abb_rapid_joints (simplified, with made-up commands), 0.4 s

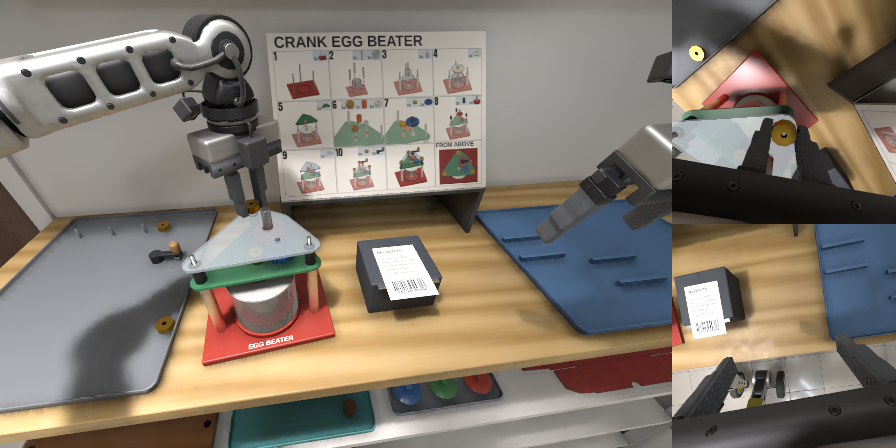R joints 109 78 -80 125 -82 95 38, 376 -300 227, 34 6 -94, 18 -98 0, 110. L joints 101 27 -88 80 -81 98 102, 505 123 176, 0 0 -100, 75 -66 0, 25. Torso joints 383. Base. Camera 127 -2 420, 80 -2 -60, -2 -100 0
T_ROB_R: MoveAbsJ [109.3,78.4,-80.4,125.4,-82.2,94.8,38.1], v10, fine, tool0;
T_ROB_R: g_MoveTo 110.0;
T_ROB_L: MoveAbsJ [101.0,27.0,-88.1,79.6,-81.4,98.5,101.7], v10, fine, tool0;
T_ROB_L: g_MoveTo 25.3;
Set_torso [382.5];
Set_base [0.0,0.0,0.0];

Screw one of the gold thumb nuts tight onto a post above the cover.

T_ROB_L: MoveAbsJ [100.3,27.0,-86.9,79.5,-82.2,99.2,77.5], v20, fine, tool0;
T_ROB_L: g_MoveTo 0.2;
